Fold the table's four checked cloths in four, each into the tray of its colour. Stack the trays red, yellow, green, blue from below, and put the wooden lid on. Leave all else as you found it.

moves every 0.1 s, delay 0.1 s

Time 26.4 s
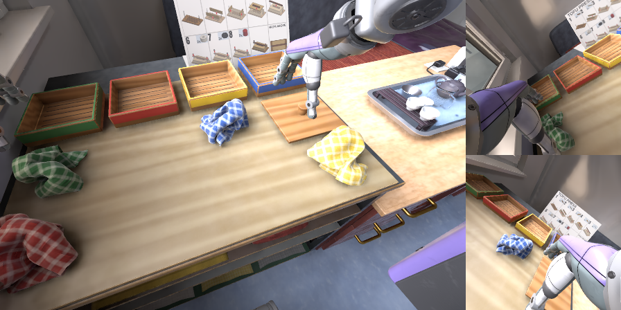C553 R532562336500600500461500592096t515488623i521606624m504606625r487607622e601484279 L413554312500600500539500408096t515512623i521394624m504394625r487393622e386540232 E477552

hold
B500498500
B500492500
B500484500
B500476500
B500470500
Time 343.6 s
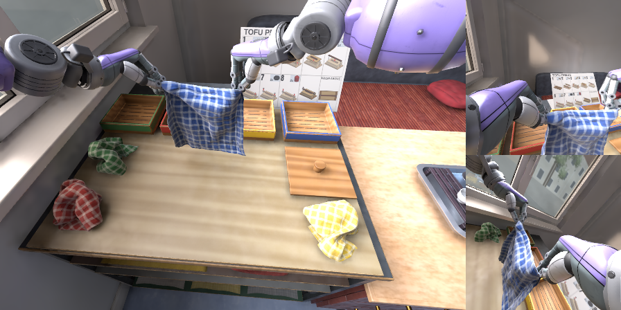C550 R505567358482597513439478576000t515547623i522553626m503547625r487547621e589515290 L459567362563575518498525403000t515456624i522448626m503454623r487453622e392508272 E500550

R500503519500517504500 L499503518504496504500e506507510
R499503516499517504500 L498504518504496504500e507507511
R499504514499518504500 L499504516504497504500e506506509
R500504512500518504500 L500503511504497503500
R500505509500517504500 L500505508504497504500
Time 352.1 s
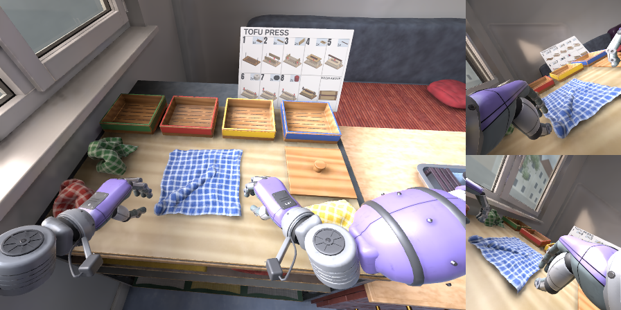C550 R513613308471589536473457586021t515529624i521565626m504565626r487565622e603552276 L447613308525591533484537409020t515471624i521435625m504435625r487435621e375539239 E500550

R506491501 L500491501
R502497501
hold
hold
R505499503498501502500t500498500i500502500m500503500r500503500 L507500505498500501500t500504500i500496500m500496500r500495500
R510498506496502504500t500492500i500508500m500508500r500509500 L515500511497499502500t500510500i500490500m500491500r500490500
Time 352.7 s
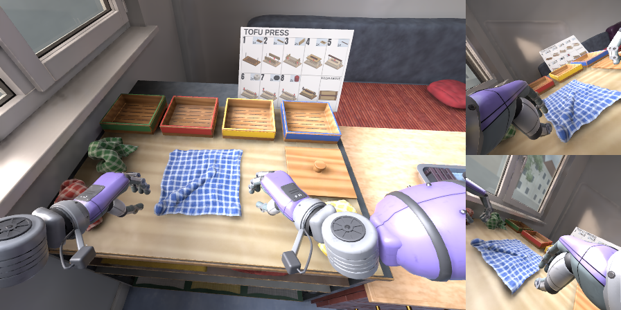C550 R515609308469589532469459586021t515529624i521565626m504565626r487565622e608547272 L447609308524593529482534408020t515471624i521435625m504435625r487435621e375536236 E500550

R515497510494502507500t500487500i500513500m500513500r500514500 L524500517495497503500t500515500i500485500m500486500r501488500
R518496513492503509500t500483500i500517500m500517500r500516500 L531501521494496504500t500516500i500484500m500484500r501486500e516509553
R519496515491504510500t500482500i500518500m500518500r500517500 L535501522493497505500r500488500e523507560
R518497515491504510500 L535502522493497505500r500492500e528505558
R515498515491503510500 L535502521493496505500e532504555
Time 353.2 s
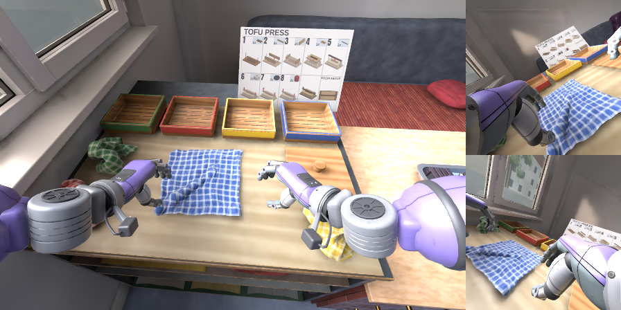C550 R522607313459588523478465591056t515512625i521583626m504583626r487583622e615542264 L459609316518596522485525404055t515488624i521417625m504418625r488419622e381540257 E500550

R513499515491503510500 L536502521494496505500e536503552
R511500516491504510500 L536503520494497505500e538501547
R509501517491504510500 L537503520494497504500
R507502518491504510500 L539506520494497504500
R506504518491504509500 L540509520495497503500
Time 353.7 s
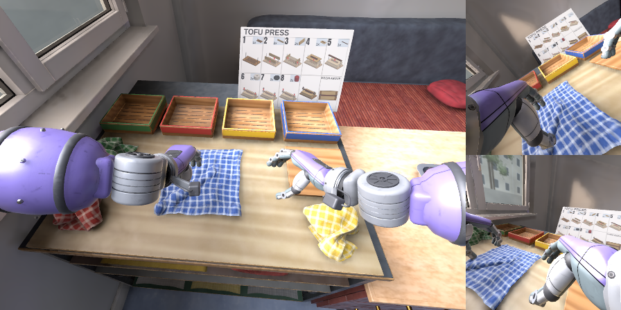C550 R528607321444582513489478597070t515504624i521589626m504589626r487589622e617540260 L477611326508599511489512401059t515491624i521416625m504416625r488415622e400541283 E500550

R505506518491504509500 L539512519496497503500e546506529
R504506518491503510500 L537514517496497503500
R504507517491503510500 L533516513496498503500
R503508516492504509500 L527519509495498503500
R502508512493503507500 L518519505
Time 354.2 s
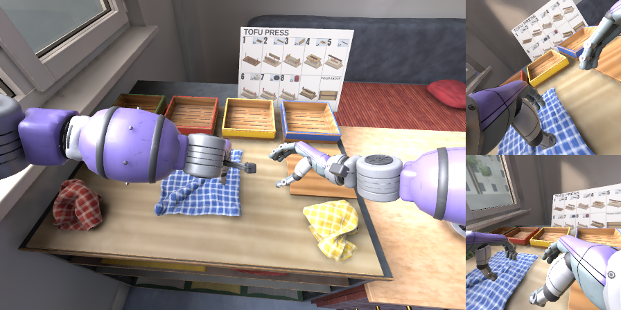C550 R530609329431572503497493600070t515504624i521589626m504589626r487589622e615541263 L497617334502600502494502400059t515491624i521416625m504416625r488415622e423546296 E500550

R500507508495502505500 L510517502
R500504504 L503511500
hold
hold
hold
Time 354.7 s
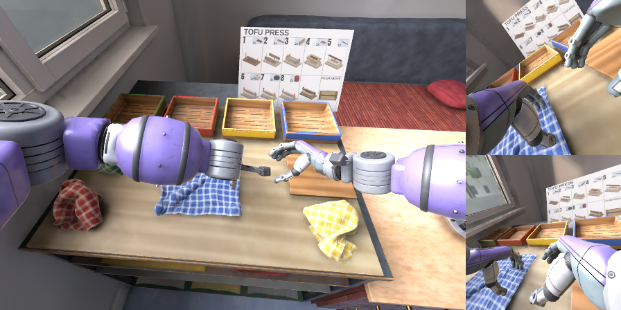C550 R531612333426567501501500600070t515504624i521589626m504589626r487589622e614544265 L502624336500600500495500400059t515491624i521416625m504416625r488415622e430550298 E500550

L500501500
L500503500e504498502
L500505500e503499501
L500505500
L500506500
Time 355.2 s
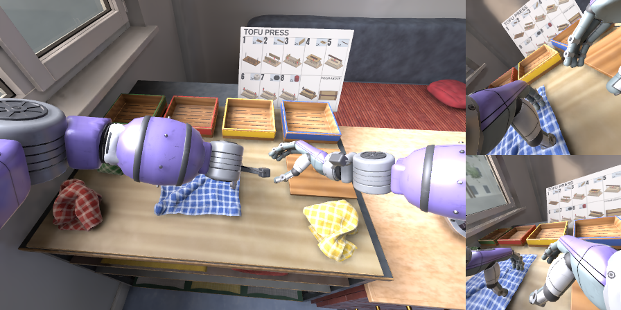C550 R531612333426567501501500600070t515504624i521589626m504589626r487589622e614544265 L502626336500600500495500400059t515491624i521416625m504416625r488415622e431550298 E500550

L500506500
L500506500
L500506500
L500506500
L500506500
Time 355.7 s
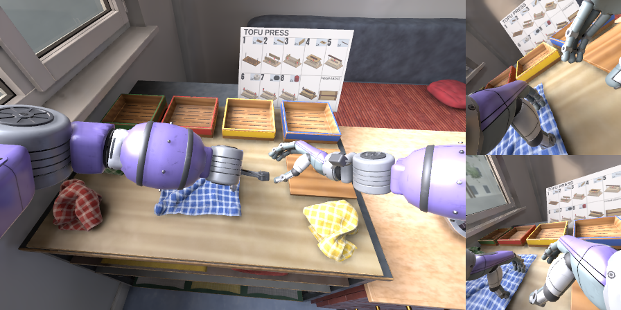C550 R531612333426567501501500600070t515504624i521589626m504589626r487589622e614544265 L502629336500600500495500400059t515491624i521416625m504416625r488415622e431552298 E500550

L500506500
L500500500
Li500500501m500499501
hold
hold
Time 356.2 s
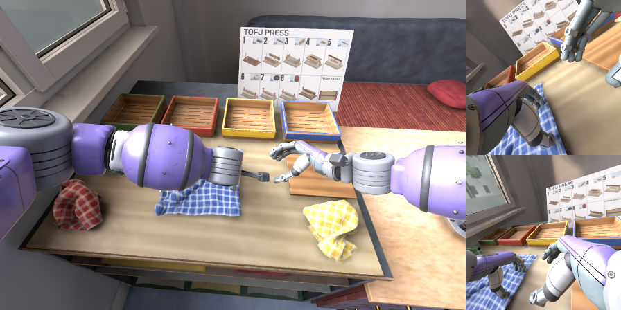C550 R531612333426567501501500600070t515504624i521589626m504589626r487589622e614544264 L502629336501600500495500400059t515491624i521416626m504416625r488415622e431553297 E500550

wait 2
Li500500499
L499501500
L499502500
hold
Lt500498500i500502500m500501500r500502500
L500502500t500494500i500506500m500505500r500505500
L500503499
Lt500495500i500505500r500505500
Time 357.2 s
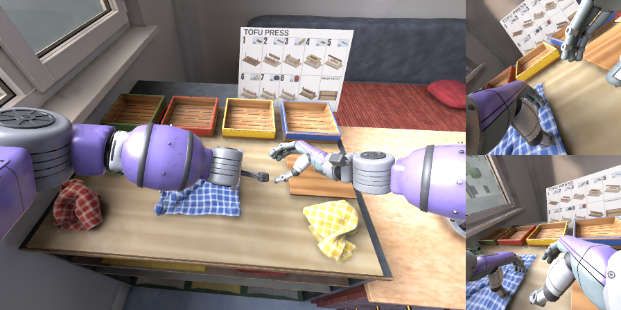C550 R531612333426567501501500600070t515504624i521589626m504589626r487589622e614544265 L502629336501600500495500400054t515488624i521419625m504418625r488418622e431553297 E500550

Lt501495500i500504500m500505500r500505500
Li500504500r500505500
Lt501496500i500504500m500504500r500505500
L500502500t500496500i500504500m500504500r500505500
Lt500496500i500504500m500504500r500505500
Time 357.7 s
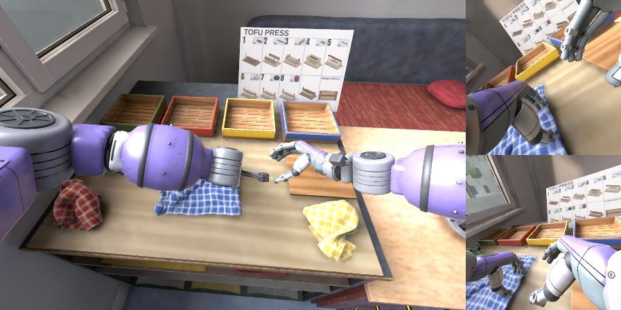C550 R531612333426567501501500600070t515504624i521589626m504589626r487589622e614544265 L502629336501600500495500400045t515485624i521425625m504424625r488425622e431553297 E500550

Lt500496500i500504500m500504500r500505500
Lt500496500i500504500m500504500r500505500
L499503500t500495500m500504500r500505500
Li500504500m500504500r500505500
Lt501495500m500504500r500505500
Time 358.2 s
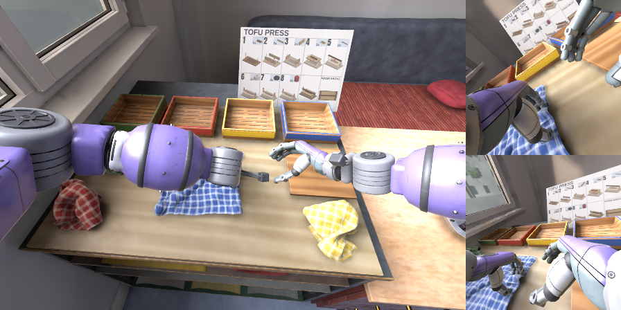C550 R531612333426567501501500600070t515504624i521589626m504589626r487589622e614544265 L502629336501600500495500400036t515481624i521430625m504430625r488433622e431553297 E500550

L500502500t500495500i500503500m500504500r500505500
Lt500495500i500503500m500504500r500505500
Lt500495500i500503500m500504500r500505500
Lt500494500i500503500m500504500r500505500
Li500504500m500504500r500505500
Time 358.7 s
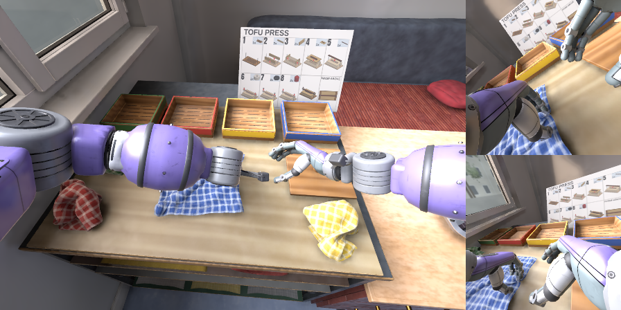C550 R531612333426567501501500600070t515504624i521589626m504589626r487589622e614544265 L502629336501600500495500400026t514477624i521435625m504436625r488441622e431553297 E500550

Lt501494500m500504500r500505500
Lt501494500i500504500m500504500r500505500
Lt501493499i500504500m500504500r500505500
Lt500493499i500504500m500504500r500505500
Lt500494500i500504500m500504500r500505500
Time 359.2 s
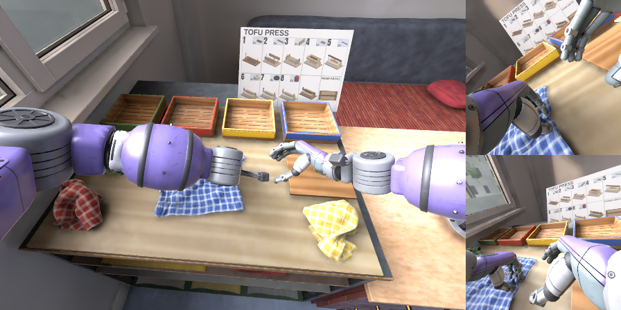C550 R531612333426567501501500600070t515504624i521589626m504589626r487589622e614544265 L502629336501600500495500400014t515470624i521440625m504442625r488448622e431553297 E500550

Li500504500m500504500r500504500
L500503500t500496500i500504500m500504500
Lt500494500i500504500m500505500
L499503500i500505500m500505500
Lt501498500i500505500m500505500
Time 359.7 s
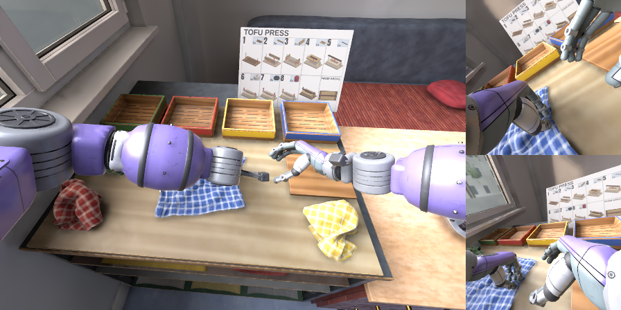C550 R531612333426567501501500600070t515504624i521589626m504589626r487589622e614544265 L502629336501600500495500400003t514465625i521445625m504447626r488453622e431553297 E500550

L499503500i500506499m500506499
Lt500499499i500506498m500505499
L500502500t501484495i499507497m500504498
Lt503468487i498515493m501507495
Lt506455476i498522488m501511493
